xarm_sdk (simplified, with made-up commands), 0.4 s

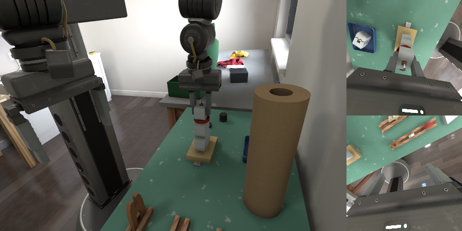R 415 -258 252, 0 0 -100, 0 -100 0, 110. L 478 75 153, 0 0 -100, -97 -23 0, 32. Base. Camera 727 -376 422, -55 69 -48, 81 57 -10
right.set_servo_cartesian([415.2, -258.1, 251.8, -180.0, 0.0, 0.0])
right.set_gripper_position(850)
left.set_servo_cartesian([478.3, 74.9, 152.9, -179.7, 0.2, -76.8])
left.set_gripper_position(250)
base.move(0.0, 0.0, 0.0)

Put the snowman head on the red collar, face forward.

right.set_servo_cartesian([415.7, -258.4, 251.7, -180.0, 0.1, 0.0])
left.set_servo_cartesian([478.5, 74.8, 150.8, -179.8, 0.2, -76.8])
left.set_gripper_position(381)
